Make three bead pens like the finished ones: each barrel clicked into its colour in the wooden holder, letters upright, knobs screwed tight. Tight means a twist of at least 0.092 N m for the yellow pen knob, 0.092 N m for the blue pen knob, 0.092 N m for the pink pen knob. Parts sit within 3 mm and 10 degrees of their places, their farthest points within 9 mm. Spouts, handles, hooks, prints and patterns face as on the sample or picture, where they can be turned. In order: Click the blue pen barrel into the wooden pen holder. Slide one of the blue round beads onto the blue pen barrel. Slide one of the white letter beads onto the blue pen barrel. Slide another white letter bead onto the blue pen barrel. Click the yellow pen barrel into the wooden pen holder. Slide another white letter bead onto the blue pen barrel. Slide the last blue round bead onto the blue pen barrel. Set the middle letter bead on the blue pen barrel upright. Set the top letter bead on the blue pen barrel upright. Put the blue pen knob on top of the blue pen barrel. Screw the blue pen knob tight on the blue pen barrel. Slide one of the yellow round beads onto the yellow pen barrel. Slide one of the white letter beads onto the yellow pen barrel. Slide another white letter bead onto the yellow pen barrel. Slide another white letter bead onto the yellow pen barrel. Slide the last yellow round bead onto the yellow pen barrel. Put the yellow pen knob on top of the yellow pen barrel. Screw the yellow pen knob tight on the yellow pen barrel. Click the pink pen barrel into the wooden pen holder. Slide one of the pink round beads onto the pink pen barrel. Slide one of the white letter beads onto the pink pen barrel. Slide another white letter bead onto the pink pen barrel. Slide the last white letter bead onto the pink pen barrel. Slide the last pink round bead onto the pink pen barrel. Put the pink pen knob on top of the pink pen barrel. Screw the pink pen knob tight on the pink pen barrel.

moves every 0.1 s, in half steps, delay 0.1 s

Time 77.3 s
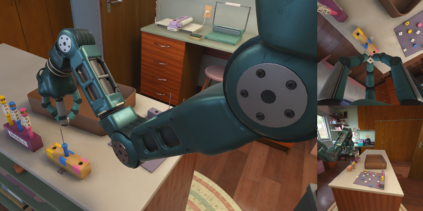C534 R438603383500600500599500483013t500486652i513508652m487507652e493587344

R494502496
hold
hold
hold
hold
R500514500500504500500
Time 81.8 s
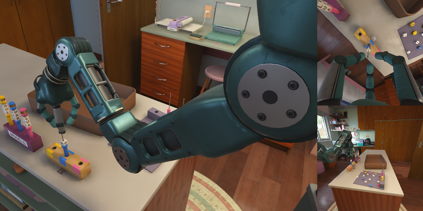C534 R439605384500600500599500485029t500477652i519511653m481511652e495588344

R576516551500490500500
R583540555499490498500
R579552554500490500500
R573564550500490500500
R568574547500490500500
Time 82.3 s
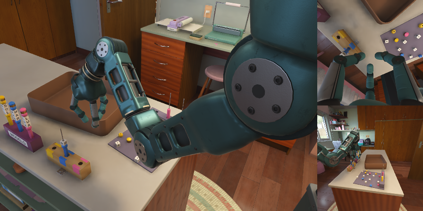C534 R458613396499600500600501493028t500477652i519511653m481511652e505591348

R560582541499490498500
R552588538500492500500
R538584527
R524574515502498499500
R511552507
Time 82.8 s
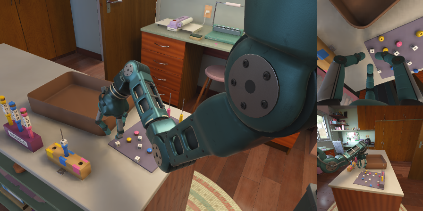C534 R471634405500600500600500500028t500477652i519511653m481511652e515595348

R503532503
R500514500500500500500
hold
R500502500
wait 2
R500514500t500502500i498499500m502499500
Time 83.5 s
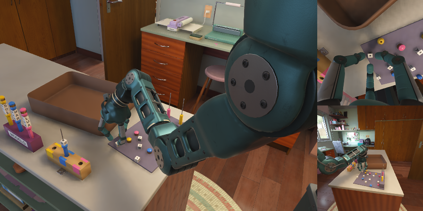C534 R472639406500600500600500500028t500477652i519511653m481511652e516596347

R500524500t500503499i495497498m504498499
R502528499t500501500i498499500m501499500
R500524500t500502499i497498498m502499499
R500518500t500505499i494497498m505497498
R499512498t500499500i499500500m501500500
